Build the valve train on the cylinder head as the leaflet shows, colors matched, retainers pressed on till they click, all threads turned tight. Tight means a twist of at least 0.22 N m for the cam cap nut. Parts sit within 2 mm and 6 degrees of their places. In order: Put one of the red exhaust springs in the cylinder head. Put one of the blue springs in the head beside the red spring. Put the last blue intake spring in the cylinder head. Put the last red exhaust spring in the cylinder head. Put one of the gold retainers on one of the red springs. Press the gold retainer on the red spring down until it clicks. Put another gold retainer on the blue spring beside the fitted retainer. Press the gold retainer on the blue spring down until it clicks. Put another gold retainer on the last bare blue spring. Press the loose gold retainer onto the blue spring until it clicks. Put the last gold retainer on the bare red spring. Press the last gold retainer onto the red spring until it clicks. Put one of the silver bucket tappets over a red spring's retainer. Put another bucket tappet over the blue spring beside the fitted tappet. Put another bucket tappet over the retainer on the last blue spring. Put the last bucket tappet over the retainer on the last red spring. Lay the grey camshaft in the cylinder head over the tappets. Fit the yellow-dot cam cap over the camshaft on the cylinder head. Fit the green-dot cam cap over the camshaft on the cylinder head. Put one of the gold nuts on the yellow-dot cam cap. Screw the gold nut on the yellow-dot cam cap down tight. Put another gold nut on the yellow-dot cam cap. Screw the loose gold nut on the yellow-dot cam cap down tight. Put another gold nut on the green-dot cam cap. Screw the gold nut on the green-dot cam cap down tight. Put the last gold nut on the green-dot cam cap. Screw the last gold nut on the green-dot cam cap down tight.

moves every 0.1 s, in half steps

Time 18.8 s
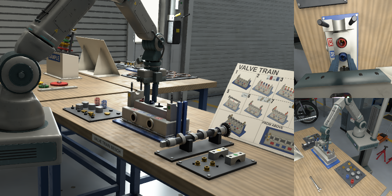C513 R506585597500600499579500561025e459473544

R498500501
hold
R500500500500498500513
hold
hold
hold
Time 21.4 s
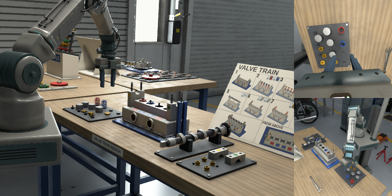C513 R457584660500600499579501562044e442487580

R472554537
R486546519
R494534506
R498516501
hold
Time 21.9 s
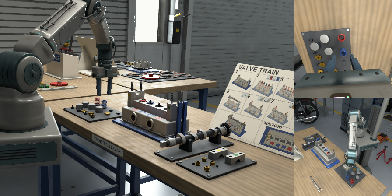C513 R454593664500600500579500562044e441494586

hold
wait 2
R498516501
R498530501
R501532502
R500526500
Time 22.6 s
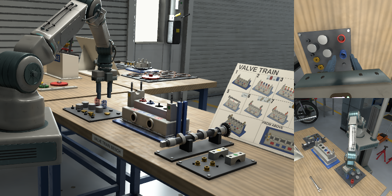C513 R454597664500600500579500562044e442496588

R500520500
R500512500
R500506500
hold
hold
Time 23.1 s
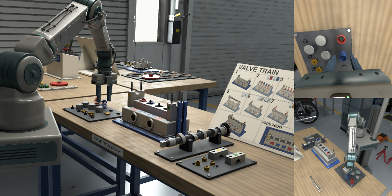C513 R454601664500600500579500562044e442498589

R502498499500500500460
R502498499500500500460
R500500500500500500474
hold
hold
hold
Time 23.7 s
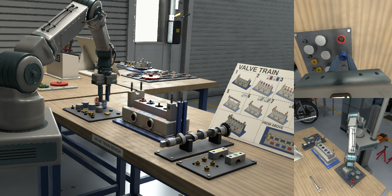C513 R454601664500600500578500562025e442498589

R500480500
R501460497
R509442487
R518436476
R529428464
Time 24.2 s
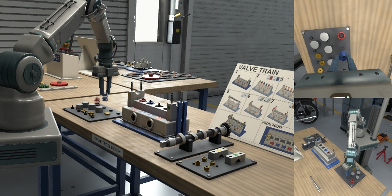C513 R456590662500600500578500562025e442491584

R538424452
R543426441
R545432437
R550438434
R554442432
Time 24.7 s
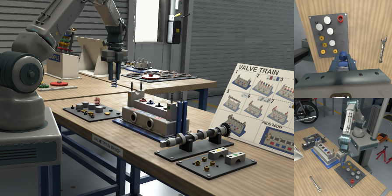C513 R468571646500600500579500562025e444477568

R554448429
R555454427
R557460425
R560466423
R563474421
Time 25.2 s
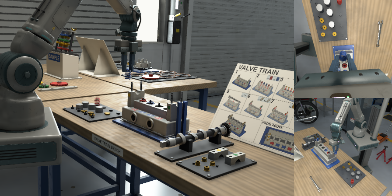C513 R483559626500600500579500562025e446468552

R562480419
R562488419
R564496418
R564508418
R561518420
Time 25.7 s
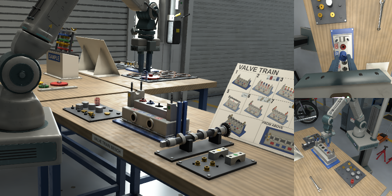C513 R500557603500600500578500562025e448465541

R557530425
R552542433
R541548450
R529550464
R516542480e514510507
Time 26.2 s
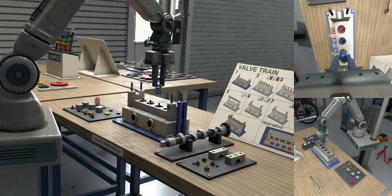C513 R513568587499600500579501562025e455468536

R506530494e507506510
R498516501
hold
hold
hold
R502500499
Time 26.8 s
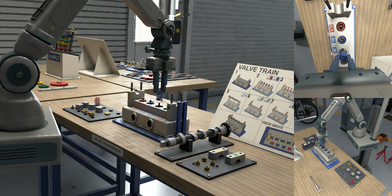C513 R513572587500600500578501562025e456468537

hold
hold
R499502498
R499512498
R500528500
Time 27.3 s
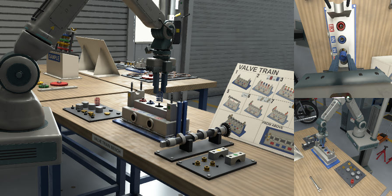C513 R513574586500600500578501562025e456469537

R500538500
R500538500
R500532500
R500526500
R500520500
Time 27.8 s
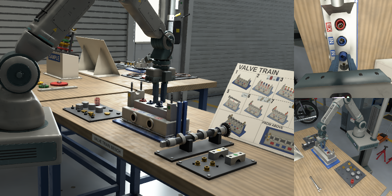C513 R513582586500600499578501562025e460472539

R500514500
R500508500
hold
hold
hold
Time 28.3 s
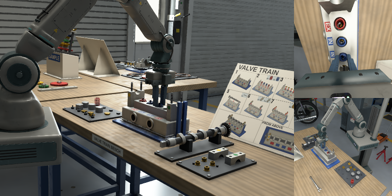C513 R513585586500600500578501562025e461473540

R500500500499500498513
hold
hold
hold
R500488500
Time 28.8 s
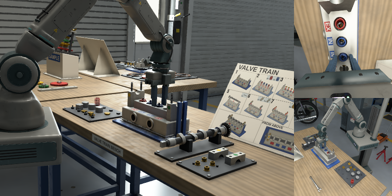C513 R513585586500600499578500562038e461473540

R500470500
R495456503
R489450509
R480448525
R465450546
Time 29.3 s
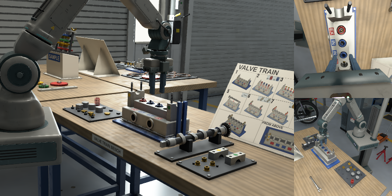C513 R510572590500600499579500562038e455469539

R452456562501500502506
R442464573
R440476577
R438486581
R436492582
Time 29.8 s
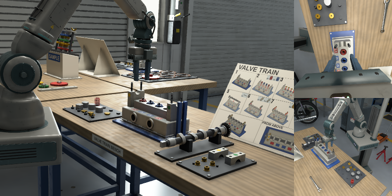C513 R494565611500600499579500562044e449467546

R436498582
R438504581
R437510579
R438512581
R438514581
